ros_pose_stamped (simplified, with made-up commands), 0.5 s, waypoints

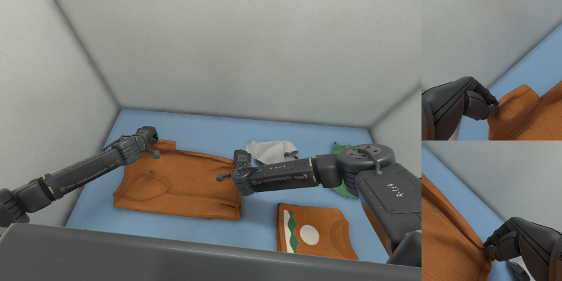R 470 -64 834, 24 0 -97, 97 0 24, 0, tips 12 34 104, 19 42 105, 2 41 106, -11 38 102, -24 40 92. L 504 272 891, 24 0 -97, -97 -1 -24, 0, tips 12 -34 105, 18 -43 106, 3 -40 105, -11 -38 102, -24 -40 92. Base. Head 6 57. Camera 123 8 1527, 53 5 -84, 10 -100 0
right_pose: {position: {x: 0.4703, y: -0.0641, z: 0.8336}, orientation: {x: 0.703, y: 0.701, z: 0.083, w: 0.086}}
right_gripper: {position: 0.0000}
right_thumb: {thumb_x: 0.0120, thumb_y: 0.0345, thumb_z: 0.1044}
right_index: {index_x: 0.0191, index_y: 0.0419, index_z: 0.1055}
right_middle: {middle_x: 0.0021, middle_y: 0.0409, middle_z: 0.1058}
right_ring: {ring_x: -0.0106, ring_y: 0.0382, ring_z: 0.1021}
right_little: {little_x: -0.0236, little_y: 0.0400, little_z: 0.0920}
left_pose: {position: {x: 0.5042, y: 0.2720, z: 0.8914}, orientation: {x: -0.704, y: 0.700, z: -0.084, w: 0.084}}
left_gripper: {position: 0.0000}
left_thumb: {thumb_x: 0.0123, thumb_y: -0.0343, thumb_z: 0.1049}
left_index: {index_x: 0.0181, index_y: -0.0433, index_z: 0.1058}
left_middle: {middle_x: 0.0026, middle_y: -0.0404, middle_z: 0.1053}
left_ring: {ring_x: -0.0108, ring_y: -0.0377, ring_z: 0.1024}
left_little: {little_x: -0.0237, little_y: -0.0401, little_z: 0.0919}
base: {forward: 0.0000, left: 0.0000, turn_left: 0.000}
head: {pan: 0.100, tilt: 1.002}

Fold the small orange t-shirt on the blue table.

right_pose: {position: {x: 0.4549, y: -0.0635, z: 0.8387}, orientation: {x: 0.689, y: 0.693, z: 0.148, w: 0.151}}
right_thumb: {thumb_x: 0.0170, thumb_y: 0.0675, thumb_z: 0.0854}
right_index: {index_x: 0.0150, index_y: 0.0213, index_z: 0.0946}
right_middle: {middle_x: 0.0046, middle_y: 0.0305, middle_z: 0.1003}
right_ring: {ring_x: -0.0105, ring_y: 0.0385, ring_z: 0.1017}
right_little: {little_x: -0.0235, little_y: 0.0399, little_z: 0.0920}
left_pose: {position: {x: 0.4398, y: 0.2720, z: 0.9032}, orientation: {x: -0.691, y: 0.691, z: -0.149, w: 0.149}}
left_thumb: {thumb_x: 0.0173, thumb_y: -0.0696, thumb_z: 0.0848}
left_index: {index_x: 0.0155, index_y: -0.0224, index_z: 0.0949}
left_middle: {middle_x: 0.0047, middle_y: -0.0303, middle_z: 0.0999}
left_little: {little_x: -0.0235, little_y: -0.0406, little_z: 0.0919}
base: {forward: -0.0002, left: 0.0000, turn_left: 0.000}
